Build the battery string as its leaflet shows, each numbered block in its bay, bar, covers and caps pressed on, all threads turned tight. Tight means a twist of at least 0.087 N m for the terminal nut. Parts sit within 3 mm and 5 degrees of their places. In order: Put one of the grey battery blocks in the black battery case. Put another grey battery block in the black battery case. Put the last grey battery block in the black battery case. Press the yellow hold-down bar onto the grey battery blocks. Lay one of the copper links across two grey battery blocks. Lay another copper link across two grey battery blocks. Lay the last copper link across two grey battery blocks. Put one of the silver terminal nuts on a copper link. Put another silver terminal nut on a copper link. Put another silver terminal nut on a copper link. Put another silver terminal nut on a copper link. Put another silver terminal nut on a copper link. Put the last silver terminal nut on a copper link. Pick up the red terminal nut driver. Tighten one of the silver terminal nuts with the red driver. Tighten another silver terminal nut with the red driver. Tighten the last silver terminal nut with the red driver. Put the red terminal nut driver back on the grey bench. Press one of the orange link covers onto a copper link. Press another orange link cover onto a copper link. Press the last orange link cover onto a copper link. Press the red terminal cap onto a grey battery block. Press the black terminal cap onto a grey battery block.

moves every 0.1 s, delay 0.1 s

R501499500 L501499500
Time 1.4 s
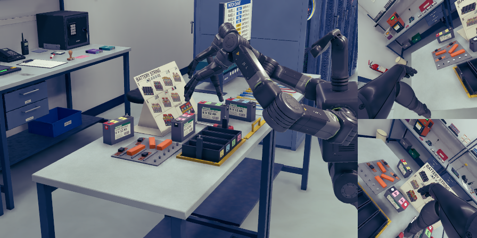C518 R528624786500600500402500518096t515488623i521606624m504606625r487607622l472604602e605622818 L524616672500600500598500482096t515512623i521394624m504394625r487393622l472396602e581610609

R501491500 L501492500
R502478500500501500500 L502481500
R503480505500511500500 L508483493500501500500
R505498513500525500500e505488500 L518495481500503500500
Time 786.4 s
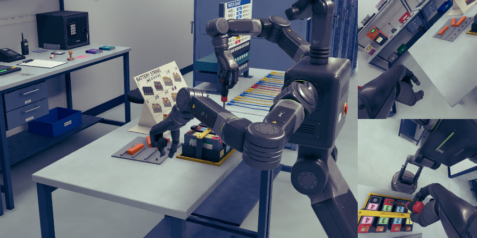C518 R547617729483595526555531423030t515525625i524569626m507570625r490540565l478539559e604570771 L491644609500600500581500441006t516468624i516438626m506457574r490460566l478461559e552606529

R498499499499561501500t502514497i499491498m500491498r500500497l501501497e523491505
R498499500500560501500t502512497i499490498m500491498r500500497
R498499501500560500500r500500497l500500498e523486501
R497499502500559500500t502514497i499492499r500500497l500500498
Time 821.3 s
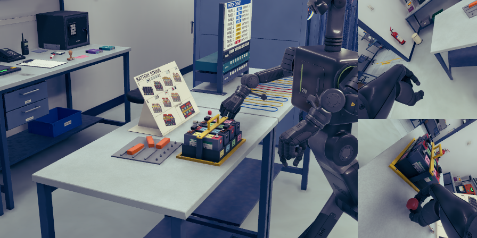C518 R559684799472594520441500419024t516523625i524561626m506563626r490540562l479539556e655618832 L585644590500600500599500515006t516468624i516438626m506457574r490460566l478461559e684606576

R500509499e492491505
R500503499r500501499e497495502
Re501499500
hold
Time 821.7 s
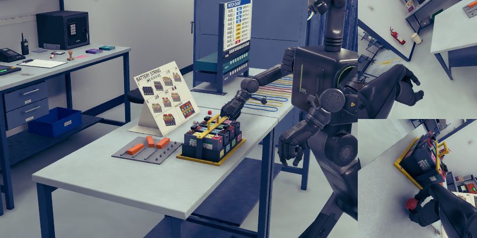C518 R559689799474594519441500419024t516523625i524562626m506563627r490541560l479540554e651614834 L585644590500600500599500515006t516468624i516438626m506457574r490460566l478461559e684606576

Rt501508499i500496499m500496499
Rt500503500i500499500m500499500
Rt500499500i500501500m500501500
Rt500499500i499501500
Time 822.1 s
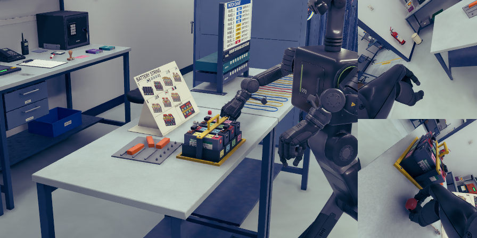C518 R559689799474594519441500419025t517522626i524562626m506563627r490541560l479540554e651614834 L585644590500600500599500515006t516468624i516438626m506457574r490460566l478461559e684606576

Rt500498500i500502500m500502500
Rt500498500i500503500m500503500
Rt500496499i500507499m500507499r500500501l500500501
Rt499493499i500512499m500511499r500499503l500500502
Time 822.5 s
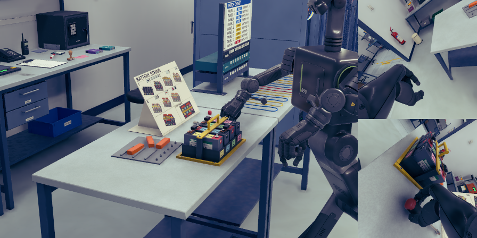C518 R559689799474595519441500419030t517520626i524565626m506566627r490541560l479540554e651614834 L585644590500600500599500515006t516468624i516438626m506457574r490460566l478461559e684606576

Rt499492499i500513499m500513499r500499505
Rt499496500l500500502
Rt499500500m500504500l500500502
Rr500500502
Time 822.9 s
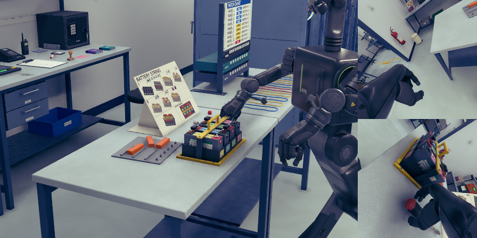C518 R559688799474595519441500419051t516513625i524578625m507579626r490540564l478540556e651614834 L585644590500600500599500515006t516468624i516438626m506457574r490460566l478461559e684606576

hold
Rl500499501
R499498500
R499488500e497484503
R498475499l501500501e500476504
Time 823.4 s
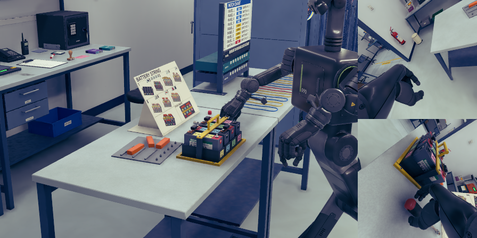C518 R559688799474595519441500419051t515514625i524579625m507580626r490540566l478540559e651614834 L585644590500600500599500515006t516468624i516438626m506457574r490460566l478461559e684606576

R493465495499501499500e498484502
R486460492499503499500e495494502
R475459485499505499500e480499507
R465461479499507498500e461503511
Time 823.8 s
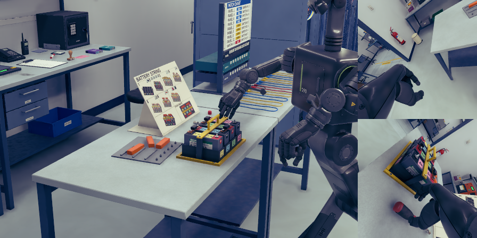C518 R557675797475595519440500420051t515514625i524579625m507580626r490540566l479540559e650607836 L585644590500600500599500515006t516468624i516438626m506457574r490460566l478461559e684606576

R457462474499508498500e446505512
R454468473499509499500e439503509
R451481471498510499500
R449496469498511498500
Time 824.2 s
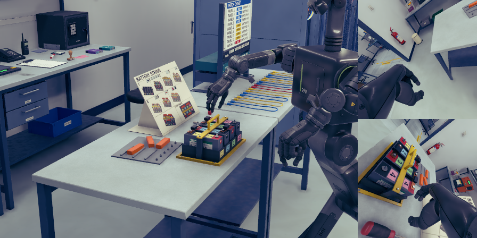C518 R541660787479596520431500427051t515514625i524579625m507580626r490540566l479540559e629608840 L585644590500600500599500515006t516468624i516438626m506457574r490460566l478461559e684606576

R451506470498514498500
R454511472497517498500
R458515475495522497500
R460517477494527497500
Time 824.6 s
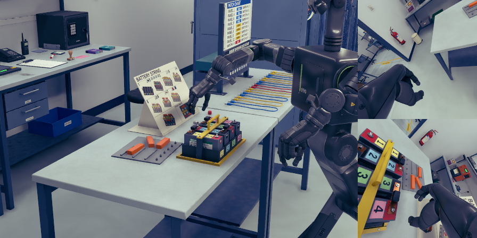C518 R521661775486597520418501442051t515514625i524579625m507580626r490540566l479540559e598603838 L584644590500600500599500515006t516468624i516438626m506457574r490460566l478461559e684606576

R462517478493530498500
R463517479493530499500
R463518480492530499500e453497467
R463518480492530500500e456498463
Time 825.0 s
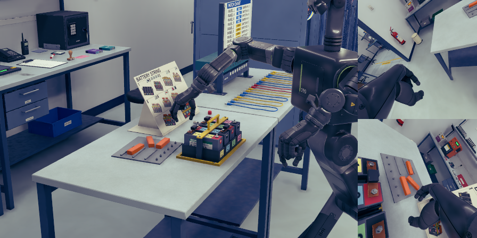C518 R505667765497599514402500479051t515514625i524579625m507580626r490540566l479540559e575599826 L584644590500600500599500516006t516468624i516438626m506457574r490460566l478461559e684606576

R464517480493530501500
R466517480493529501500
R472514484494524501500
R480510488496518502500
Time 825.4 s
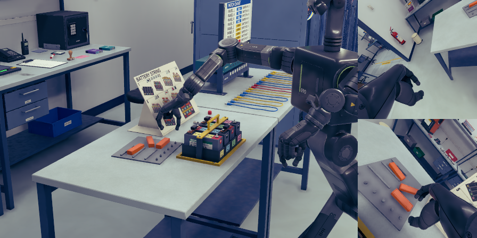C518 R489675756501600503403500522051t515514625i524579625m507580626r490540566l479540559e557600810 L584644590500600500599500516006t516468624i516438626m506457574r490460566l478461559e684606576

R489505494498510502500
hold
hold
hold
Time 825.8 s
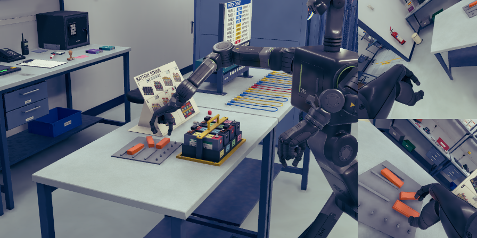C518 R483678753499600500408499539051t515514625i524579625m507580626r490540566l479540559e552602803 L584644590500600500599500515006t516468624i516438626m506457574r490460566l478461559e684606576

hold
hold
R501500502
hold
R501500502
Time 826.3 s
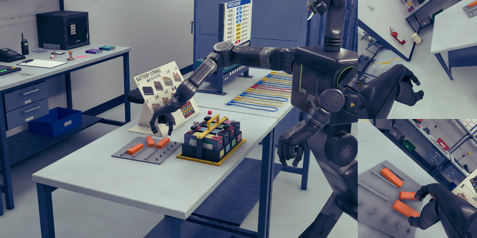C518 R483678753499600500408499538051t515514625i524579625m507580626r490540566l479540559e553602803 L584644590500600500599500515006t516468624i516438626m506457574r490460566l478461559e684606576

hold
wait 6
R501500500m500499499
R502507499500500499500t500501499
R502515497t500506499i500498500m500497499r500500499l500500499
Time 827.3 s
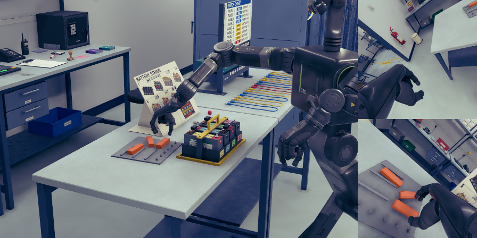C518 R484678753499600500408499538050t515514625i524579625m507579626r490540566l479540559e553603804 L584644590500600500599500515006t516468624i516438626m506457574r490460566l478461559e684606576

R502518497t500502500m500498500r499500500l500499500
R501517498t500501500i500499500m500499500
R500515500t500505500i499497500m500497500r500501498l500500499e496503493
R500514501t500501500i499500500m500500501r500501500l500500501e498503496
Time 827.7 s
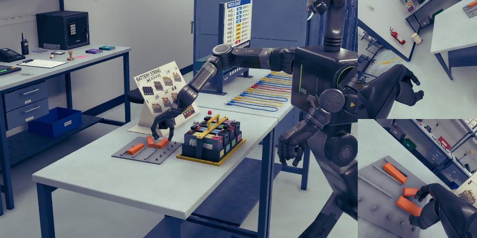C518 R484685752500600500408500538045t515517624i524578625m506577625r490540566l479539559e552606802 L584644590500600500599500515006t516468624i516438626m506457574r490460566l478461559e684606576

R500507501500500500500t500505500i500498500m500498500r500500499l500500499
Rt500498500m500499500r500500501l500500501
Rm500499500
hold
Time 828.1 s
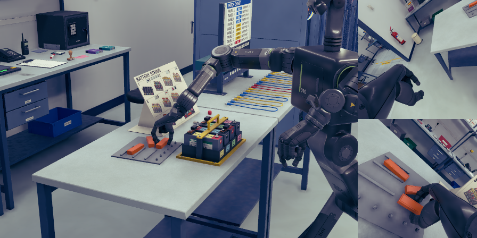C518 R484689752500600500408500538040t515521624i524576625m506575625r490540565l478539559e551607800 L584644590500600500599500515006t516468624i516438626m506457574r490460566l478461559e684606576

Rt500502500i500498500m500498500
Rt500504500i500496500m500495500
Rt500504500i500496500m500495500
Rt500504500i500496500m500495500
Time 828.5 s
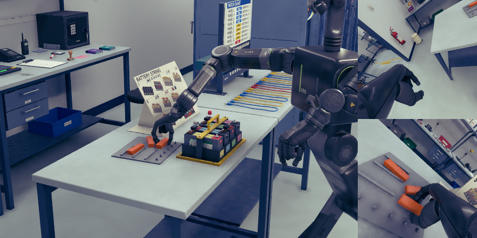C518 R484689752500600500408500538036t515521624i524573625m506572625r490541566l478539560e551607800 L584644590500600500599500515006t516468624i516438626m506457574r490460566l478461559e684606576

Rt500504500i500496500m500495500
Ri500496500m500495500
Rt500504500i500496500m500495500
Rt500504500i500496500m500495500
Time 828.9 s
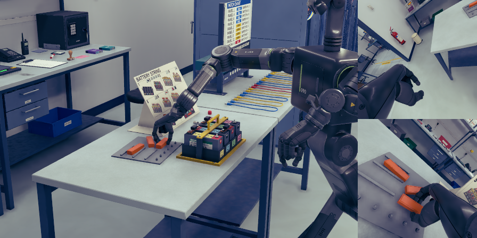C518 R484689752500600500408500538027t515525624i524568625m506566625r490541566l478539560e551607800 L584644590500600500599500515006t516468624i516438626m506457574r490460566l478461559e684606576

Rt500504500i500496500m500495500
Rt500499500i500496500m500500499
Ri500496500
Rt500506499i500499500m500496499
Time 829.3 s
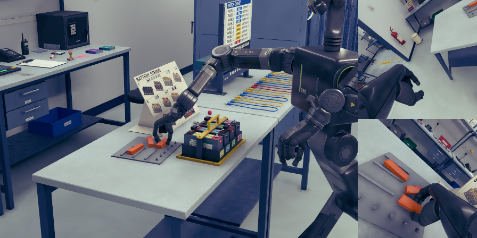C518 R484689752500600500408500538024t515525625i524564625m507564625r490541566l478539560e551606800 L584644590500600500599500515006t516468624i516438626m506457574r490460566l478461559e684606576

Rt501516497i499497499m499492498r500500498l501500498
Rt502523493i499493497m499489496r500500497
Rt502523493i498491497m499488496l501500497
Ri499490497m500487495r500500497
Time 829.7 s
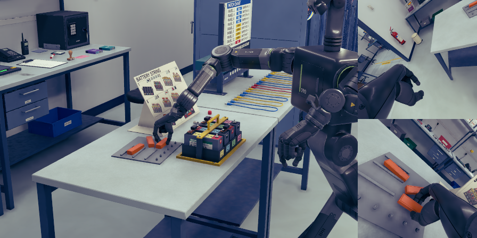C518 R484689752500600500408500538021t516528624i524564625m506563625r490540564l479539558e551606800 L584644590500600500599500515006t516468624i516438626m506457574r490460566l478461559e684606576

Rr500500497l501500497
hold
Rt501522493r500500497l500500498
R501498500i498490497l500500498
R501488500
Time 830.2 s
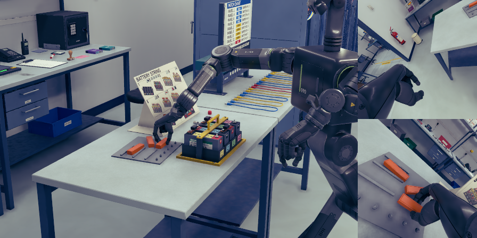C518 R484689752500600500408500538020t516528624i524563625m507563626r490540560l479539555e551606800 L584644590500600500599500515006t516468624i516438626m506457574r490460566l478461559e684606576

R502476499r500501497l500501498
R510466495500501500500
R520461491500502500500
R530459485500503500500e504482507
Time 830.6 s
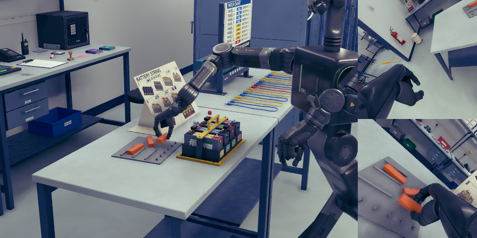C518 R486680751500600500408500539020t516528624i523563625m507563626r490541557l479540552e552603803 L584644590500600500599500515006t516468624i516438626m506457574r490460566l478461559e684606576

R537460482500504499500r499501499l500501499e502481503 Le500500500
R540460480500504499500e501484501
R542461479500504499500e499486497
R542472479500504500500r500502499l500501500e496488492
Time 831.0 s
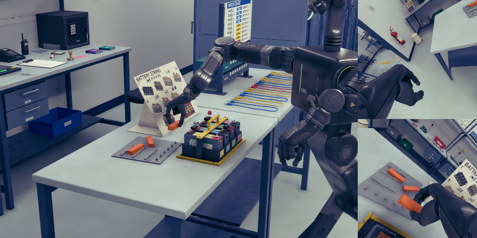C518 R500663744500600499410500543020t516528624i523563625m507563626r490542556l478541551e554596805 L584644590500600500599500515006t516468624i516438626m506457574r490460566l478461559e684606576

R541486479500504499500e493492488
R530501485500503499500
R516509492500502499500
R506510498
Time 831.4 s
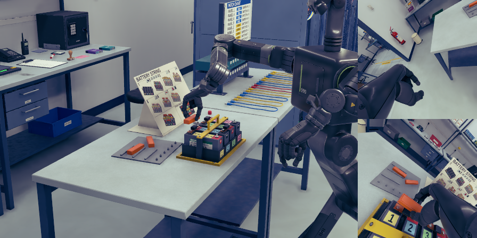C518 R516656736499600499412500548020t516528624i523563625m507563626r490543556l478542551e551593801 L585644590500600500599500516006t516468624i516438626m506457574r490460566l478461559e684606576

hold
hold
hold
hold
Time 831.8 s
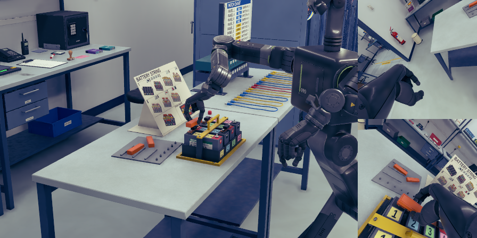C518 R517659735500600499413501549020t516528624i523563625m507563626r490543556l478542551e551594800 L584644590500600500599500515006t516468624i516438626m506457574r490460566l478461559e684606576

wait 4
R500503502502498499500t500522493i499491497m499487494
R499507502503497498500
R499509502502497498500
R499509501
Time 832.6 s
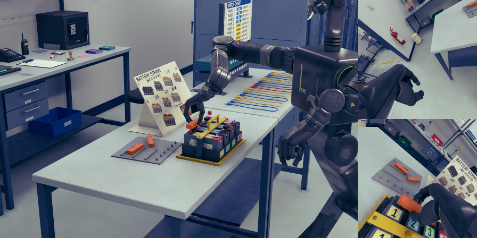C518 R517661736502600502411501546020t515528624i524563625m507563625r490543556l478542551e550595799 L584644590500600500599500515006t516468624i516438626m506457574r490460566l478461559e684606576

R500509501
R500508501
hold
hold
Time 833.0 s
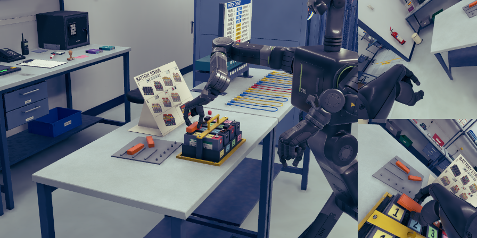C518 R517664736502600502411501546020t515528624i524563625m507563625r490543556l478542551e550596799 L584644590500600500599500515006t516468624i516438626m506457574r490460566l478461559e684606576

hold
R500503501t502532488i498487496m498482491r500500501
R500505501t503537483i497483494m498479489
R501507501t503538483
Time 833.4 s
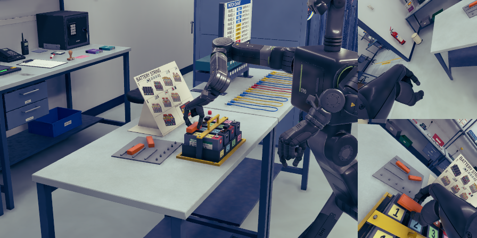C518 R517665736502600502411501546020t515528624i524563625m506562625r490543556l478542551e550597799 L584644590500600500599500515006t516468624i516438626m506457574r490460566l478461559e684606576

R501509501r500500499
R500512501m498479489
R500513501
R500513501t505538482i498482493m498481491
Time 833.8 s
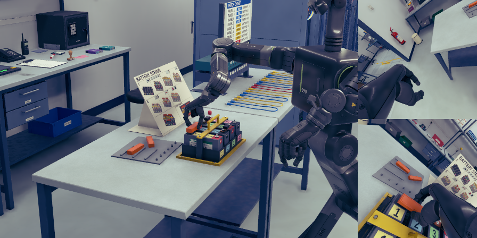C518 R517665735501600502411500546019t515528624i523563625m507562625r490543556l478542551e550597799 L585644590500600500599500515006t516468624i516438626m506457574r490460566l478461559e684606576

hold
hold
R501509502
R501506502
R501504501
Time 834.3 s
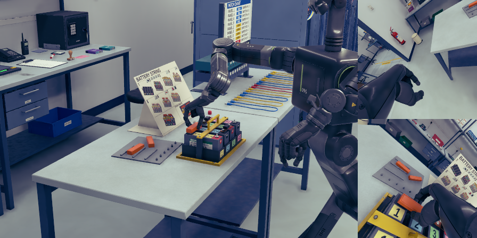C518 R517665735501600502411500546019t515528624i523562625m506562625r490543556l478542551e550597799 L585644590500600500599500515006t516468624i516438626m506457574r490460566l478461559e684606576

R501501501
R501498501
R501496501
R501495501
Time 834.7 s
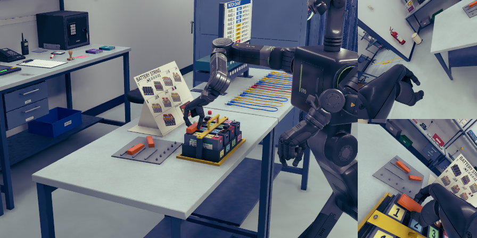C518 R517665736502600502411501546019t515528624i523562625m507562625r490543556l478542551e550597799 L584644590500600500599500515006t516468624i516438626m506457574r490460566l478461559e684606576

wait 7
Rt502523493i499490497m499489496
Rt500502500i500499500m500499500
Rt500499500i500501500m500501500
Rt500499500i500501500m500501500
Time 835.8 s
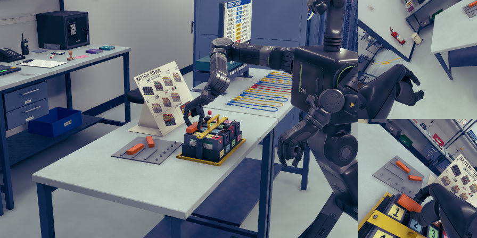C518 R517664736503600502411501546022t516527625i524564625m507564626r490543556l478542551e550597799 L584644590500600500599500515006t516468624i516438626m506457574r490460566l478461559e684606576

Rt500499499i500501499m500501499
Rt500498499i500502499m500502499
Rt500493500i499508500m500508499r500499502l500499501
Ri499510500m500510499r500498506l501498505
